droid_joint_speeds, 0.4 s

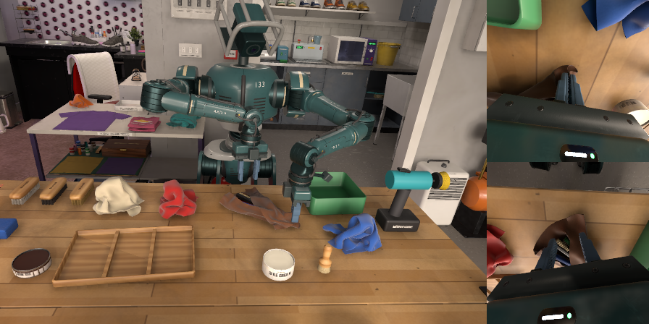R joints 99 11 -101 111 92 -79 83, 341 24 75, 6 0 -100, -29 96 -2, 44. L joints 83 33 -90 85 85 -86 -38, 517 160 34, -1 0 -100, 100 0 -1, 3. Torso joints 400. Base. Camera 1350 -55 604, -90 5 -43, 3 100 6

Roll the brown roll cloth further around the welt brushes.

[-0.09, -0.12, 0.00, -0.15, 0.07, 0.00, -0.13, 0.60, 0.00, 0.00, 0.00, 0.00, 0.00, 0.00, 0.00, 1.00, 0.000, 0.000, 0.000, 0.000]
